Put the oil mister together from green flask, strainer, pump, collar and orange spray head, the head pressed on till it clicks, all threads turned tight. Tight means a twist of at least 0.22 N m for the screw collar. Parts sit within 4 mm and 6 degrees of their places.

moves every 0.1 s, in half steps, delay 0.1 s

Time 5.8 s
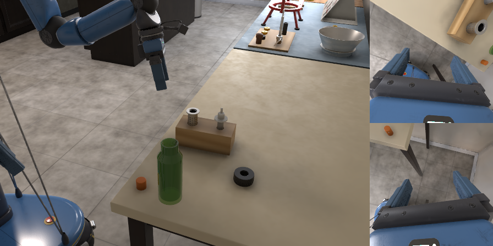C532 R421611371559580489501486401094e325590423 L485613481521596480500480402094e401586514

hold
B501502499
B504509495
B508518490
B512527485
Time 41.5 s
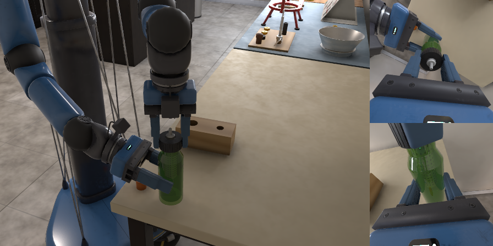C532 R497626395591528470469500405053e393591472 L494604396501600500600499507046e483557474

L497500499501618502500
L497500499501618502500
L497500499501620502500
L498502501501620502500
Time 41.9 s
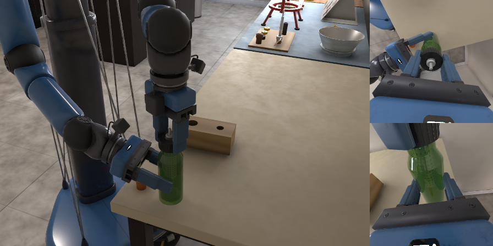C532 R497626395591528470469501405053e393591472 L494604396501600500568500426046e483557474

L498502501501618502500
L498502501501618502500
L498502501503618501500
L498502501503618501500
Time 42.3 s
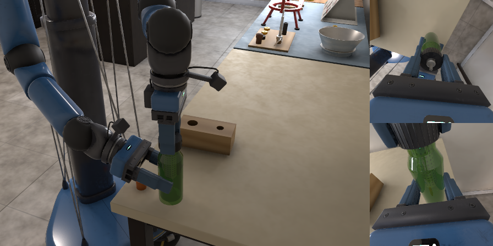C532 R497626395591528470469501405053e393591472 L494604396500600500474500404046e483557474

L498502501503618501500
L499502503500610500500
L499502503500568500500
L499502503502524499500
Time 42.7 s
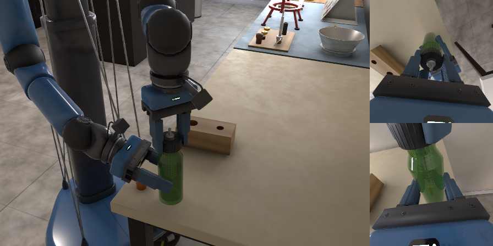C532 R497626395591528470469501405053e393591472 L494604396500600500409500458046e483557474

L500502500502504499500
hold
hold
L498500501500498500512
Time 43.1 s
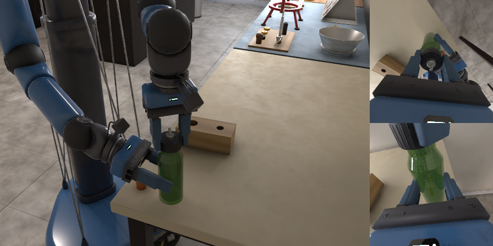C532 R497626395591528470469501405053e393591472 L494604396500600500405500469046e483557474

hold
hold
L498500501500490500500
L501498502500448500500
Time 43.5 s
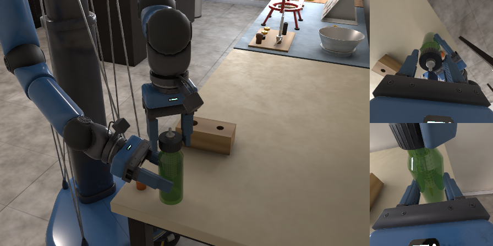C532 R497626395591528471469500405053e393591472 L494604396500600500405500468057e483557474

L501498502500406500500
L500498500500386500500
L498500501500382500500
L498500501500382500500
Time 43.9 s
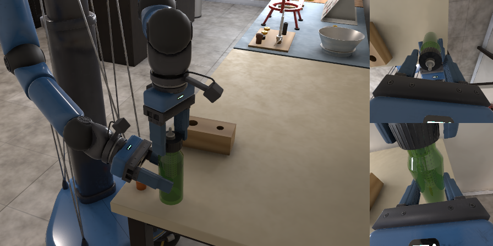C532 R497626395591528470469500405053e393591472 L494604396500600500439500421058e483557474

L500500500502382499500
L500498500500382500500
L501498502500382500500
L499500503500382500500
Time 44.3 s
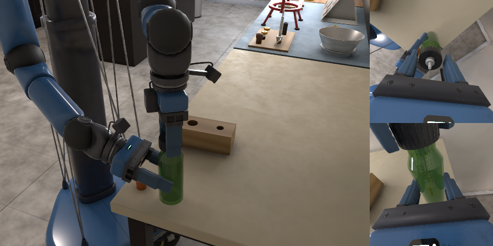C532 R497626395591528470469500405053e393591472 L494604396500600500535500406058e483557474

L498498501500382500500
L498498501500382500500
L500498500500382500500
L500500500500382500500
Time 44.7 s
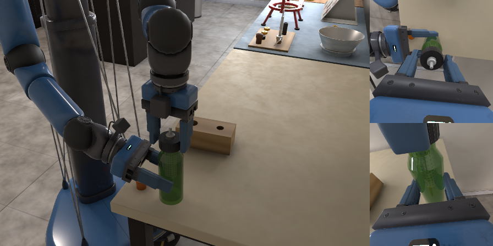C532 R497626395591528470469500405053e393591472 L494604396500600500595500469058e483557474

L500500500500382500500
L501500502500382500500
L501498502500382500500
L500498500500382500500
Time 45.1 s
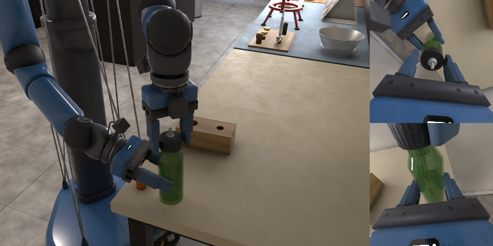C532 R497626395591528470469500405053e393591472 L494604396500600500584500555058e483557474

L498498501500382500500
L498500501500382500500
L501500502500382500483
L501498502500382500500
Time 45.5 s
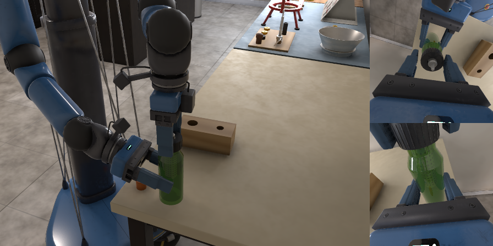C532 R497626395591528470469500405053e393591472 L494604396500600500509500600058e483557474

L500498500500390500500
L498500501499432498500
hold
hold
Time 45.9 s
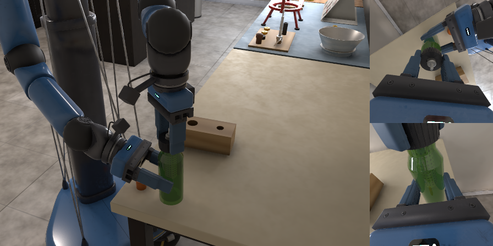C532 R497626395591527470469500405053e393591472 L494604396500600500449500586046e483557474

L500500500500510500494
L500500500500550500500
L500500500498594501500
L500500500498614501500
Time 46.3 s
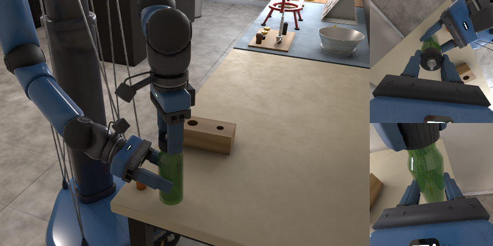C532 R497626395591528470469500405053e393591472 L494604396500600500472500596046e483557474

L499500498498618501500
L499500498498618501500
L499500498498620501500
L497500499498620501500
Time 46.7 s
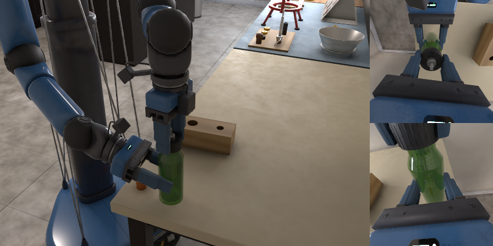C532 R497626395591528470469500405053e393591472 L494604396500600500557500582046e483557474

L497500499498618501500
L497500499499618503500
L497500499499618503500
L497500499499618503500
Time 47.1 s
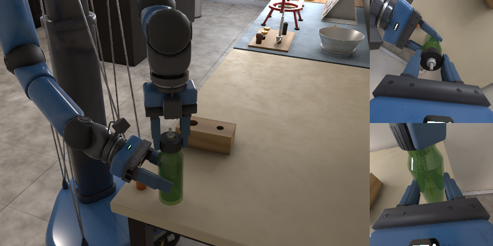C532 R497626395591528470469500405053e393591472 L494604396500600500600500507046e483557474

L497500499499620503500
L497500499501620502500
L497500499501618502500
L498502501501618502500
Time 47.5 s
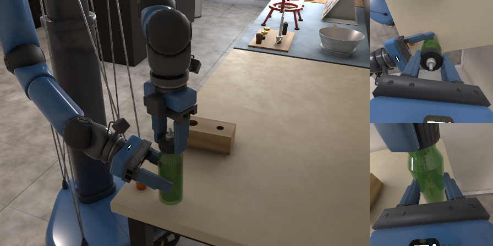C532 R497626395591528470469501405053e393591472 L494604396501600500567500426046e483557474

L498502501501618502500
L498502501501618502500
L498502501501618502500
L498502501503618501500
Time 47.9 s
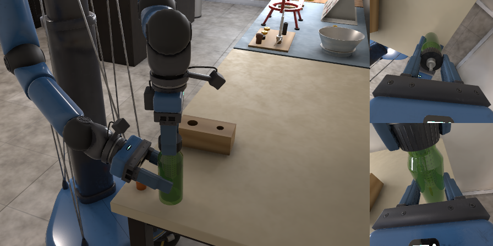C532 R497626395591528470469501405053e393591472 L494604396501600500484500401046e483557474

L498502501503610501500
L498502501503570501500
hold
hold
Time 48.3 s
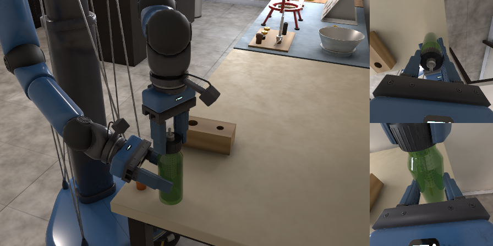C532 R497626395591528470469501405053e393591472 L494604396500600500428500430046e483557474

hold
L499500503500500500512
L499500503500498500500
hold
L500500500503492501500
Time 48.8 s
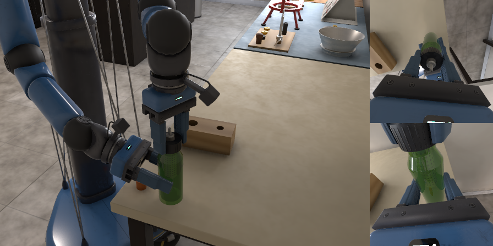C532 R497626395591528470469501405053e393591472 L494604396500600500428500430046e483558474

L500498500503452501500
L500498500500408500500
L498498501500390500500
L498500501500388500500
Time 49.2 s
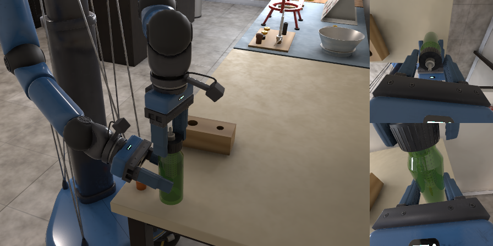C532 R497626395591528470469500405053e393591472 L494605396500600501457501410058e483557474

L501498502500386500500
L501500502500386500500
L500500500500388500500
L498500501500388500500
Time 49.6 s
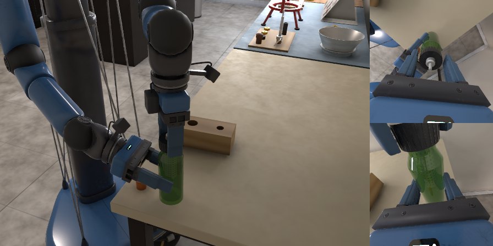C532 R497626395591528470469500405053e393591472 L494604396499600500541501409058e483557474

L498498501500386500500
L500498500500386500500
L500498500500388500500
L500498500500388500500
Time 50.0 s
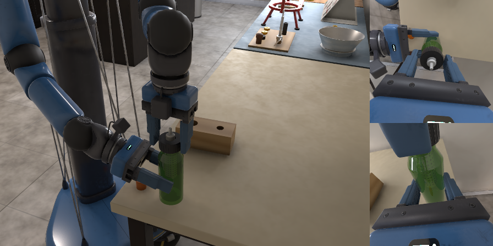C532 R497626395591528470469500405053e393591472 L494605396499600500596501471058e483558474

L499500503500386500500
L499500503500386500500
L500500500500388500500
L500498500500388500500
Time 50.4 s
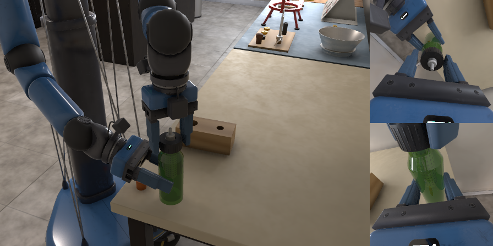C532 R497626395591528470469500405053e393591472 L494605396500600500584500554058e483558474

L500498500500386500500
L500498500500386500500
L500500500500388500500
L499500503500388500483
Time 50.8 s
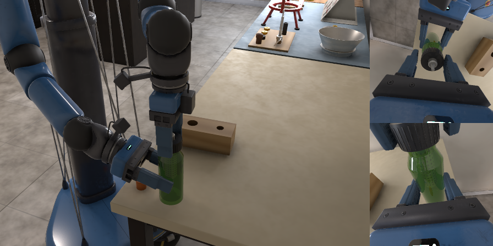C532 R497626395591528470469500405053e393591472 L494604396500600500514500599058e483557474

L499498503500386500500
L500498500500394500500
L500500500500436500500
hold
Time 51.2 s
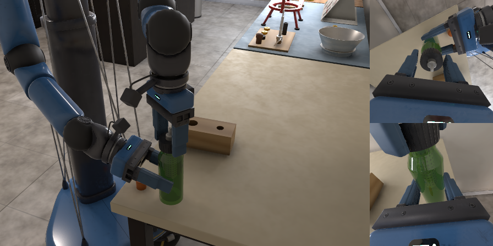C532 R497626395591528470469500405053e393591472 L494604396500600500436500577057e483557474

hold
L500500500499508498500
L500500500499546498494
L500500500500586500500
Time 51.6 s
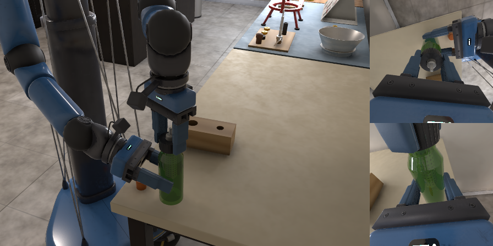C532 R497626395591528470469500405053e393591472 L494605396500600500430500571046e483557474

L500500500498606501500
L500500500498608501500
L500500500498608501500
L500500500498608501500
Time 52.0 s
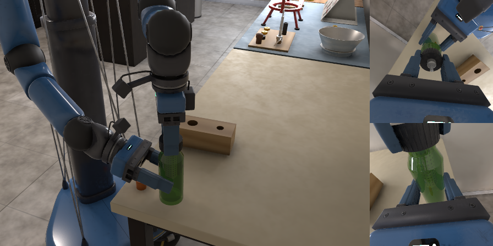C532 R497626395591528470469500405053e394591472 L494605396500600500497500600046e483557474

L499500498498610501500
L499500498498610501500
L499500498498608501500
L499500498499608503500
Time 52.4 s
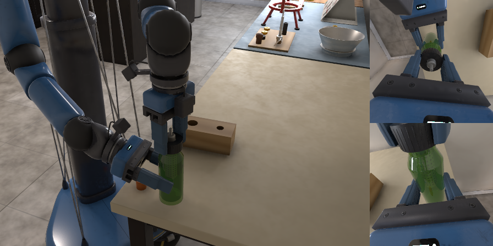C532 R497626395591528470469500405053e394591472 L494605396500600500564499577046e483558474

L499500498499610503500
L497500499499610503500
L496502497499608503500
L496502497499608503500
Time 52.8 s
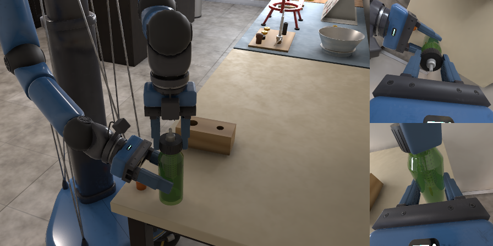C532 R497626395591528470469501405053e394591472 L494605396501600500600499495046e483558474

L497502499501610502500
L497502499501610502500
L496502500501610502500
L496502500501608502500
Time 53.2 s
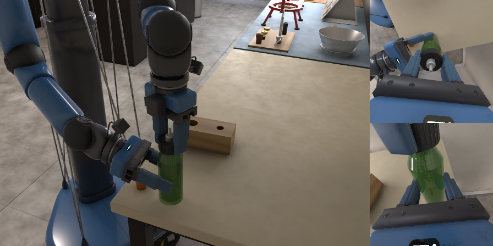C532 R497626395591528470469501405053e393591472 L494605396501600500564500423046e483558474

L496502500501608502500
L496502502501610502500
L496502502503610501500
L498502501503602501500
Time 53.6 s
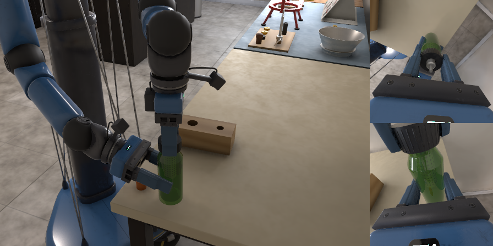C532 R497626395591527470469501405053e393591472 L494605396501600500487500401046e483558474

L498502501503564501500
L498502501500526500500
L498500501500508500500
hold
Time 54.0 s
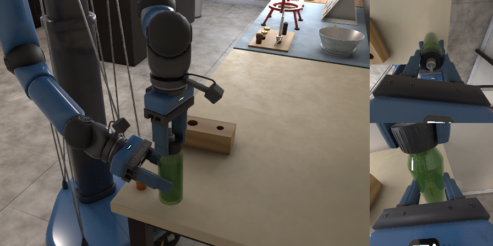C532 R497626395591528469467500405053e393591472 L494605396500600500444501417047e483557474

R501496502500496500525 L500500500500504500514
hold
hold
R499500503
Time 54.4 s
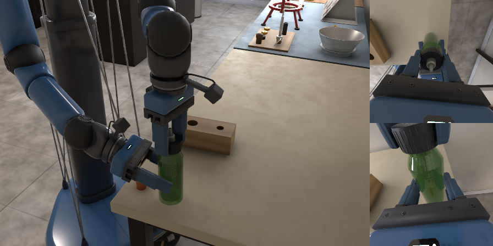C532 R497626395591528469468500405063e393591472 L494605396500600501443501418046e483557474

hold
hold
hold
hold
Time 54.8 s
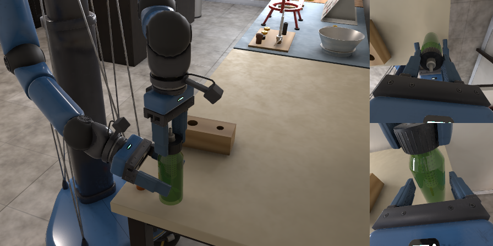C532 R497626395591528470469500405078e393591472 L494605396500600500442501418053e483557474

R498498501 L502498499
R487496504 L508494494
R471496509 L520486486
R451494519 L538478477499500498500
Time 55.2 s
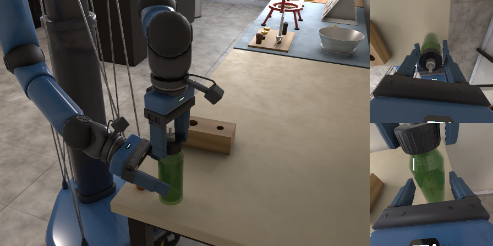C532 R497625395591528470469500405078e393591473 L494605396500600501442501419060e483557473

R439490525500500504468 L554476474495502494480
R447494523505502515500 L571484482488506484500
R464500522508502527500 L580498495481510474500
R481506520514504538500 L576506510475512470500
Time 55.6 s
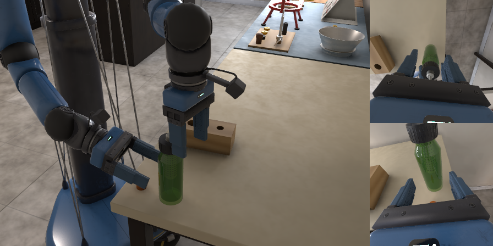C532 R485624400590533470469500405078e386592481 L506601390506600496440501420058e487552471

R492510520518506547500 L564508523471512467500
R496510515519506549500 L544510537470512465500
R494510516519506549500 L522508545471514467500
R493508517518506547500 L501506553472512469500
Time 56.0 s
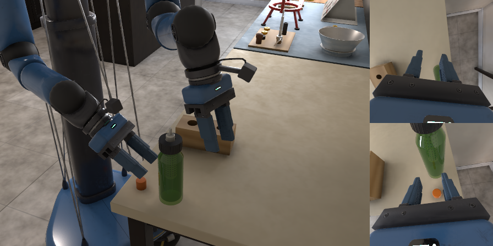C532 R482626404573563473465501406046e387592480 L520602395528593475434500425040e486568485

R490508516517506545500 L489506556474510473500
R493506512514504533500 L486504544480508481500
R497502508510502520500 L490502529488506488500
R499502503505502511500 L495502513493504495500
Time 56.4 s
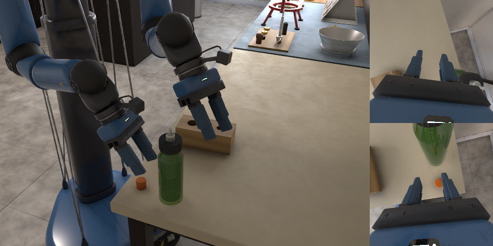C532 R480628407549585480461500408046e394591473 L519603406542579456428500431040e480583506

L497502504
hold
hold
R497500499
